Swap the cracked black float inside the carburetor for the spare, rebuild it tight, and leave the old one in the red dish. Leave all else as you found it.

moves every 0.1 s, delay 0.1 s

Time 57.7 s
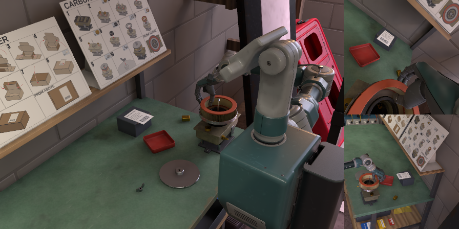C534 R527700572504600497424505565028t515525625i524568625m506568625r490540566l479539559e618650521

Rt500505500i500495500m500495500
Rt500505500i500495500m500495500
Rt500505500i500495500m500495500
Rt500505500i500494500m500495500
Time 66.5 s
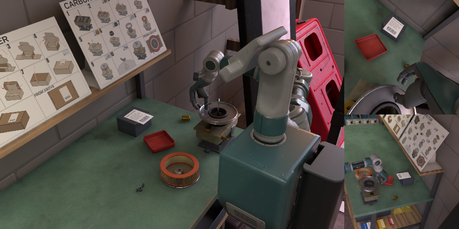C534 R524706572523595480428531562028t515525625i524568626m507568625r490541566l478539559e603655528

Rt500506500i500494500m500495500
Ri500494500m500495500
Rt500505500i500494500m500495500
Rt500505500i500494500m500495500
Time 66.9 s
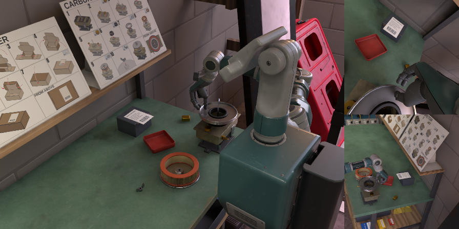C534 R524706572523595480428531562017t515530625i524562626m507563625r490541566l478539559e603655528

Rt500505500i500493500m500495500
Rt500506500i499493500m500495500
Rt500507499i499493499m500495500
Rt500508499i500498499m500495500
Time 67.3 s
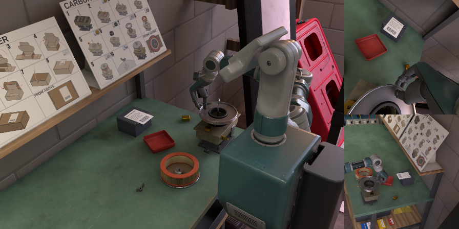C534 R524706572523595480428531562007t515534625i524555626m507557626r490541566l478539559e603655528

Rt500508499m500497500
Rt500508499m500500499
Rt502519493i497490497m499491495r500500498l501500499
Rt504534482i495482492m498483490r500500497l501500498
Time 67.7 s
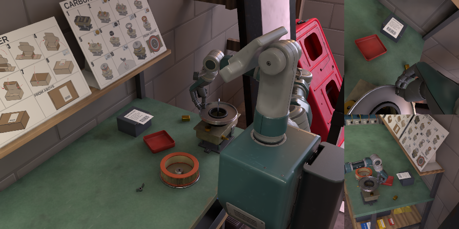C534 R523706572523595480428531562002t515538625i524554626m507556626r490541566l478539559e602655528

Rt507543471i494476487m498477486l501500497
R501499498t507542473i493477488r500500497
R501489498t507543473r500500497l500500498
R501474498m498479487r500500497l500500498
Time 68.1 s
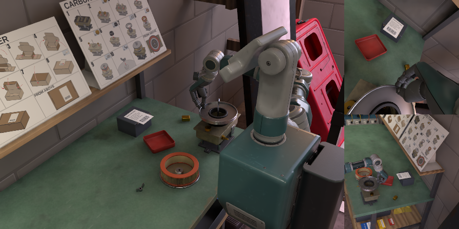C534 R524706572523595480428531562000t515540624i524551625m506553625r490541563l479540556e602655528

R500458497r500500497l500501498
R499450496
R492451489r500501497l500501498
R484459479500500500500
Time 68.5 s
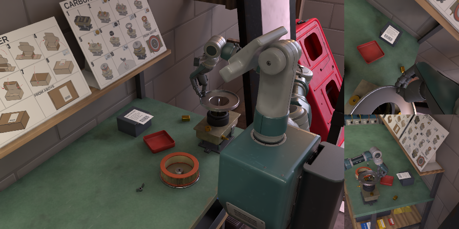C534 R523688572523595480428530562000t515540624i524551625m507553625r490541559l479540554e602652528

R475479468
R469498461501500501500r499501498l500501498e490500503
R467510458
R468513458501500501500
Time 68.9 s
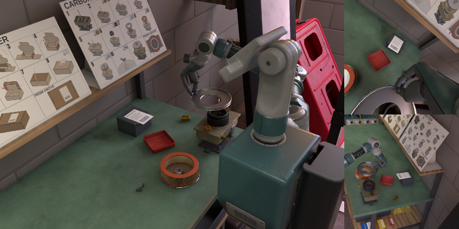C534 R512682558521596482427528562000t515540624i524550625m507553625r490542557l478541551e596651530

R467515458
R467514459500501501500
R467514458500501501500
R468515458
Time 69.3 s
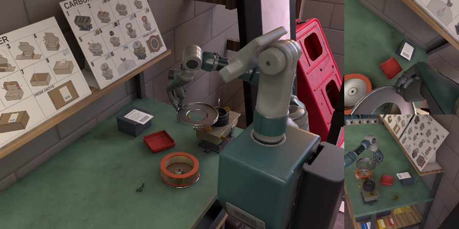C534 R498688540520596483427526563000t515540624i524550625m507553625r490542556l478542551e588654532

R469519460501500501500e473508502
R471525464e474511500
R479534472e481516498
R486544481
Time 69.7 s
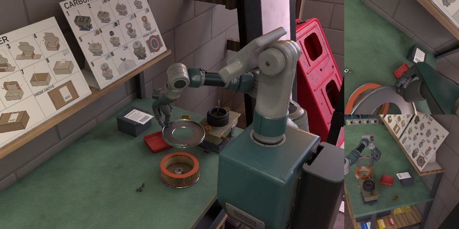C534 R485698524519597484427525564000t515540624i524551625m507553625r490542556l478542551e576659532

R494550491500500500500
R498548496
R501539499
R501527499
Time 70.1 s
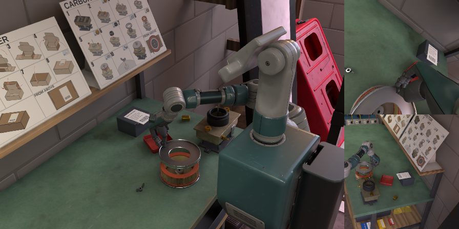C534 R482719521519597484427525564000t515540624i524550625m507553625r490542556l478542551e573668530

R500514499
hold
hold
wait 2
R500504497
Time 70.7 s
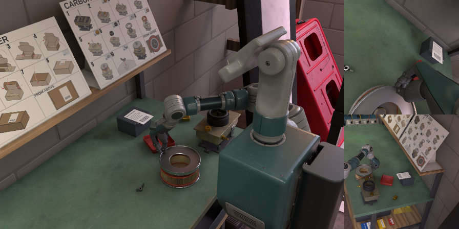C534 R482725521518597484427524564000t515540624i524550625m507553625r490542556l478542551e574671529

R499509496
R499509496
R500506497
R501503498
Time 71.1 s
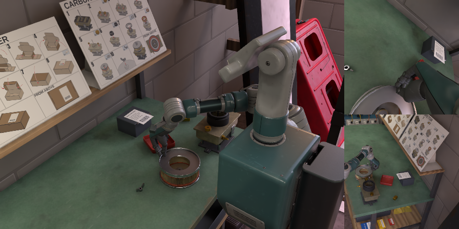C534 R482728520518597484427524564000t515540624i524550625m507553625r490542556l478542551e573672529

hold
Rt508542473i493477488m498479488r500501500
hold
R500500499501500500500t506534482i495483491m498484491
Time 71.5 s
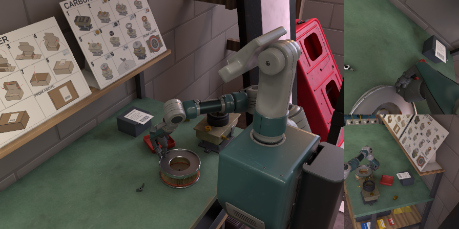C534 R482729520519597484427525564000t514540624i524550625m506553625r490543556l478542551e573673529

Rt502513495i499494497m500495497
R500499498t500499500i501501500m501501500r500499500
R500499498500500500500i500501500m500502500
Rt500499500i500502500m500502500
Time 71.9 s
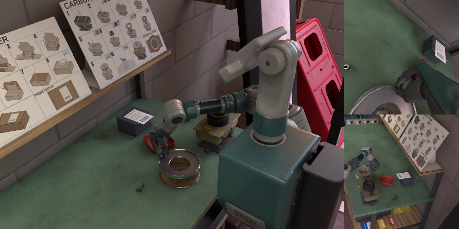C534 R482729520518597484427524564000t515538625i525552626m507554626r490542556l478542551e573673529

Rt500499499i500502499m500502499
Rt500495499i500506499m500505499r500500501l500499501
Rt500490499i500511500m500510500r500499502
Rt500486500i500516501m500515501r500499506l501498505
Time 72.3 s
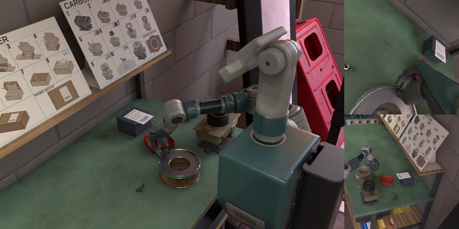C534 R482729520518597484427524564008t514534624i524556625m507558624r490542557l478541551e573673529

Rt500485501i500517501m499517501r500499505l501499504
Rt501484500i499518500m499518500
Rt501483500i499517500m500517500r500500502l501499503
Rt500482500i500517500m500517500r500500502
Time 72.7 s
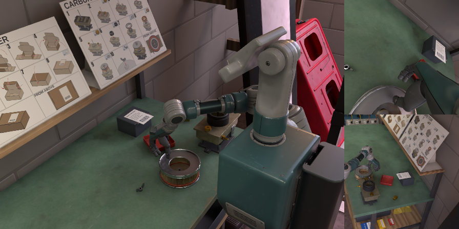C534 R482729520518597484427524564048t515516624i524578626m506580625r490541562l479540556e573673529

Rt500482500i500517500m500517500r500500502
Rt500483499i500517499m500518499r500500502l500500502
Rt500486498r500500502
Rt500492499i500508499m500507500
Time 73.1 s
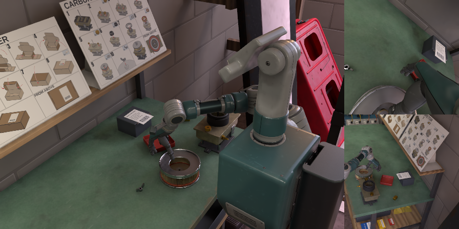C534 R482729520518597484427524564093t515493624i524601625m506602625r490541565l479539559e573673529

hold
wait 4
R500499499
hold
R500496498
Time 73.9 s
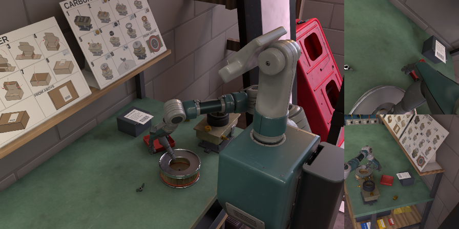C534 R482729520518597484427524564096t515488623i524606624m506606625r490541566l479539559e573673529

R500488498
R501477499e501488504
R504465501500500501500
R509458505499500502500
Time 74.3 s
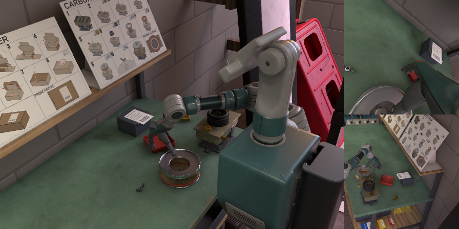C534 R482722521518597484427524564096t515488623i524606624m506606625r490541566l479539559e573670530

R523464514499500505500
R537475523498501507500
R545482528497501508500
R545484529497501509500
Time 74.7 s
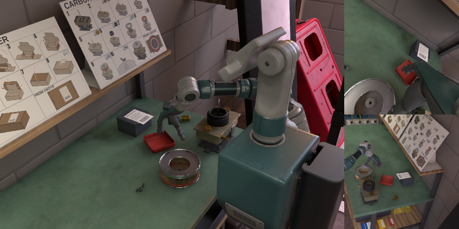C534 R494708528510598482426519564096t515488623i524606624m506606625r490541566l479539559e587663530

R544485529498501509500
R544484528498500509500
R544484528497500509500
R545485529497501509500
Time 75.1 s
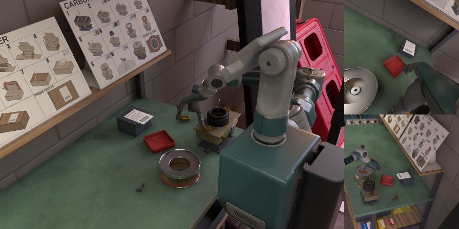C534 R512702541496597478424512564096t515488623i524606624m506606625r490541566l479539559e612653524

R545485529498501510500
R544485529498501509500
R544486528497501509500
R540490526497501508500e519490482
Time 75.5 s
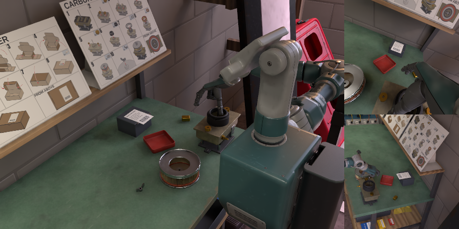C534 R531695554482595474424504565096t515488623i524606624m506606625r490541566l479539559e629642513

R526503516499501505500e510497490
R510515506500500502500
R502514500
hold
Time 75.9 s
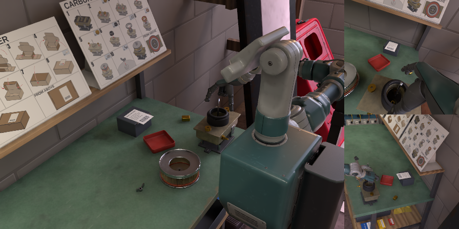C534 R541698561476593472424500565096t515488623i524606624m506606625r490541566l479539559e634639508

R500499498500500500500
R500499498
R500500498
R499507497
R498513497
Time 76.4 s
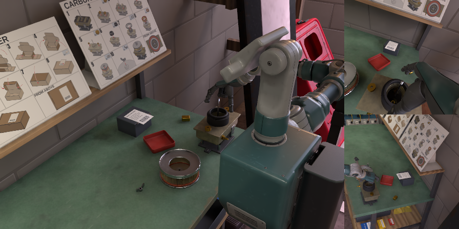C534 R540698561476593472424500565096t515488623i524606624m506606625r490541566l479539559e634639508

R498516497
R499517498
R499516498
R500514498
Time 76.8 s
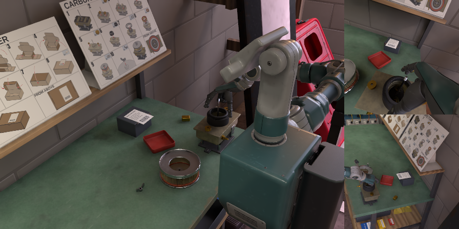C534 R540705560476593472424500565096t515488623i524606624m506606625r490541566l479539559e633640509

R500508498500500500500
hold
hold
hold
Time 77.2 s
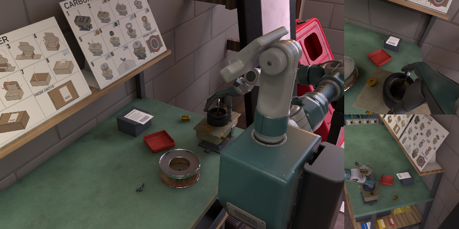C534 R540709560476593472424500565096t515488623i524606624m506606625r490541566l479539559e632640510

Rt500505501i500491501m500495500
hold
Rt500506501i500493501m500496500
Rt500507501i500500501m500495500
Rt500506500
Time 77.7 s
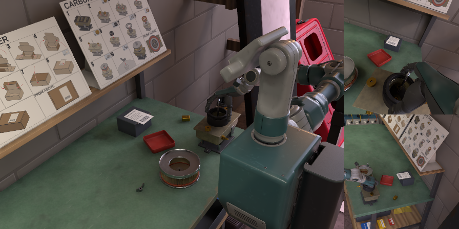C534 R540709560476593472424500565092t515493624i524599625m506601625r490541566l479539559e632640510

Rt500501500m500495500
Rt500512502i499492501m500494500r500500499l500500499
Rt501527502i499485502m500487500r500500497l500500498
Rt501541499i499481501m500482499l501500497
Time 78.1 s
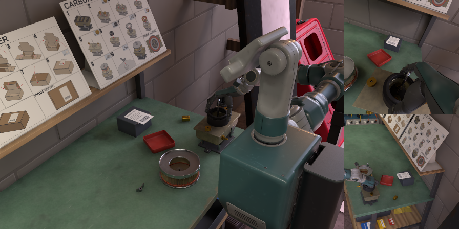C534 R540709560476593472424500565088t515495624i524598626m506599625r490541565l479539559e632640510

Rr500500497
R500494499i499481501m500481499r500500497l501501497
R500484498
R500473498r500500497l500500498
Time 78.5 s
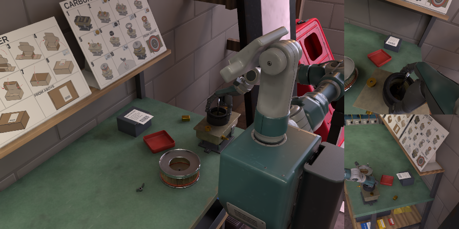C534 R540708560476593472424500565086t515497625i524598626m506599625r490541561l479539555e632640510

R500464498l500500498
R500457498t502539498r500501497l500500498
R500452498
R496452493
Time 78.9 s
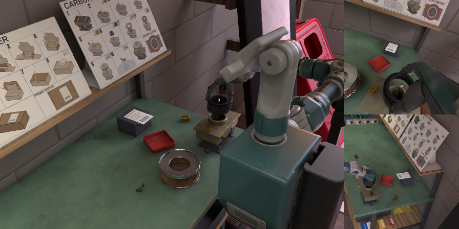C534 R540692560476593472424500565086t515497625i524598626m506599625r490541558l479540553e634638508

R490455486r499501498l500501499
R482469476
R475491467
R471508463t503538498r500501499l500501499
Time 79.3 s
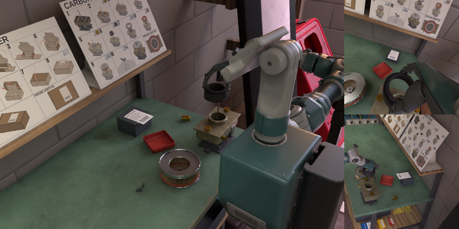C534 R535676553476593472424500565086t515498625i524598626m506599625r490542556l478540552e635638507

R470517463
R470520463
R471521463
R471521463500500501500
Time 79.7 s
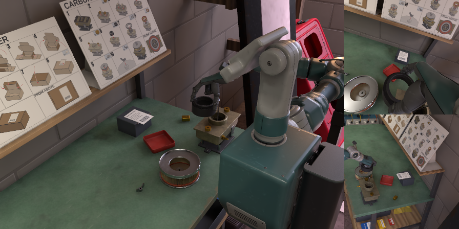C534 R522684538476593472424500565086t516498625i524598626m506599625r490543556l478541551e632639510

R471521463
R471521463
R471522462
R472523464
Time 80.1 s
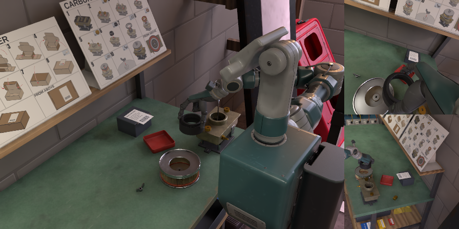C534 R509693522475593472424500565086t516498625i524598626m506599625r490543556l478541551e624645517

R474526466e473523515
R481532474e478521510
R489539485500500500500e487517505
R497540493t500538498e494513501
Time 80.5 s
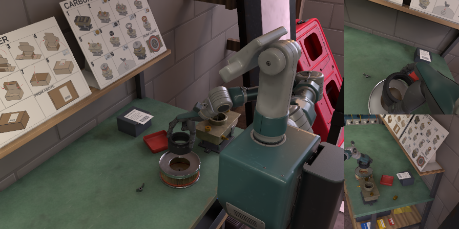C534 R500706510476593472424500565086t516498625i524598626m506599625r490543556l478541551e613656523

R500531498
R500518499
R500507498
hold
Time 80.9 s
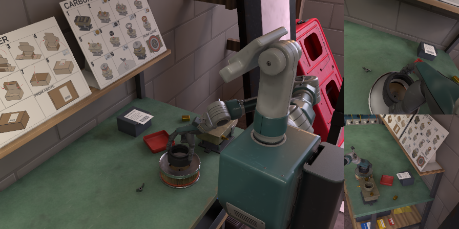C534 R499718509475593472424500565086t515498625i524598626m506599625r490543556l478541551e610661523

hold
hold
R499504497501501498500
R498510496503501496500
R498510496
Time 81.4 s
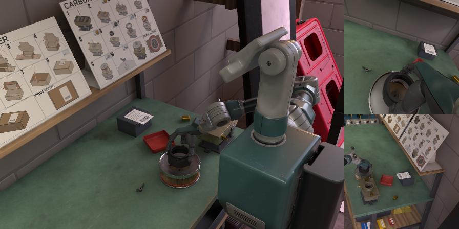C534 R499719509476593472425500566086t515498625i524598626m506599625r490543556l478541551e610662524

R499507497
hold
R501501498
hold
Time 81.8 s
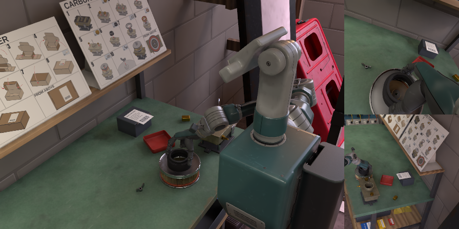C534 R499723508479594474425501566086t515498625i524598626m506599625r490543556l478541551e608664524

R500499499
Rt502528500i498485501m500485500
Rt500510501i499495501m500495500
Rt500499500i500501500m500501500
Ri500502500m500502500
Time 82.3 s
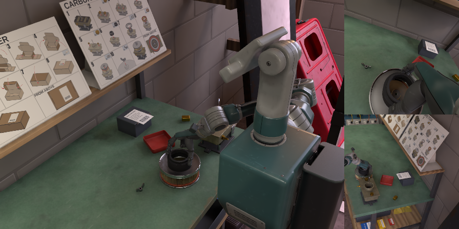C534 R499723508479594474425501566089t515496624i524599625m506600625r490543556l478541551e608664524

Rt500499500i500502500m500502500
Rt500499500i500502500m500502500
Rt500495499i500504499m500505500r500499501l500499501
Rt500494499i500504499r500497503l501498503
Ri500504499r500498506l501498505
hold
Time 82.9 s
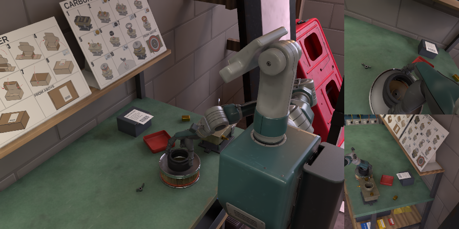C534 R499722508478594474425501566096t515490624i524604625m506605625r490541557l478540552e608664524

Rr500500503
Rr500500502l500501503
R500499498r500500502l500500504
R500493498r500500502l500500503
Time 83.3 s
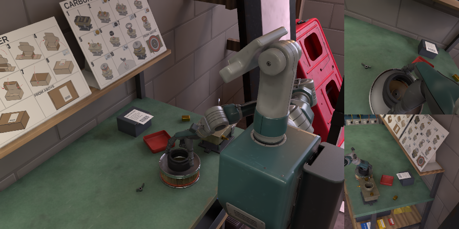C534 R499722508479594474425501566096t515488623i524606624m506606625r490540563l478539557e608664524

R500486498r500500502
R500483499r500500502
R500485498r500500502
R501491498
